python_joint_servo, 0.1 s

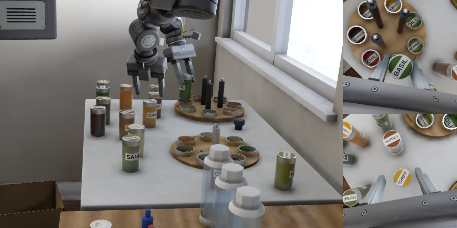R joints 85 28 -108 127 -53 -32 -59, 424 -83 113, 24 37 -90, 84 -54 0, 64. L joints 94 17 -123 85 -33 4 -85, 608 63 106, 17 -40 -90, -92 -40 0, 43. Torso joints 748. Camera -64 -1497 514, 35 89 -30, 93 -36 5
right.servo_j([1.479, 0.488, -1.891, 2.223, -0.927, -0.557, -1.022])
right.gripper.move(0.064)
left.servo_j([1.636, 0.291, -2.145, 1.484, -0.570, 0.077, -1.482])
left.gripper.move(0.043)
torso.move(0.748)

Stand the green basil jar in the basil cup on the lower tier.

right.servo_j([1.464, 0.492, -1.893, 2.209, -0.916, -0.561, -1.047])
left.servo_j([1.634, 0.291, -2.146, 1.484, -0.569, 0.076, -1.482])
left.gripper.move(0.035)
